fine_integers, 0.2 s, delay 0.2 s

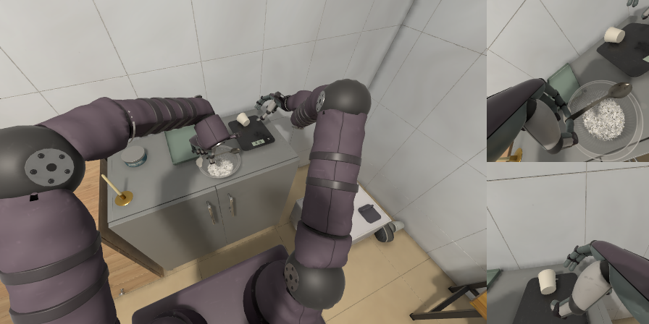R 734 -406 104, 33 59 -74, 92 -39 10, 68, tips 15 0 140, 24 84 141, 6 84 141, -9 32 70, -22 32 62. L 557 -108 100, 0 6 -100, -100 -9 -1, 0, tips 16 -30 121, 17 -50 122, 7 -36 69, -9 -35 60, -22 -34 54. Camera 44 -32 692, 58 -25 -77, -39 -92 0
73394,-40611,10362,-21953,-15158,-9301,6837,1522,35,13979,2398,8361,14053,613,8383,14052,-888,3209,6992,-2231,3184,6244,55694,-10837,10037,-22854,20936,586,0,1640,-3049,12136,1722,-4999,12227,686,-3612,6886,-878,-3452,6035,-2243,-3392,5442

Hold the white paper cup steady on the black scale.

74206,-39477,11521,-26194,-13552,-9028,6878,1542,74,13977,2397,8378,14055,612,8397,14055,-888,3243,6972,-2234,3195,6239,56193,-2215,10836,-22279,20879,1412,13,1666,-3238,11980,1763,-4712,12060,684,-3620,6887,-876,-3456,6027,-2242,-3396,5435
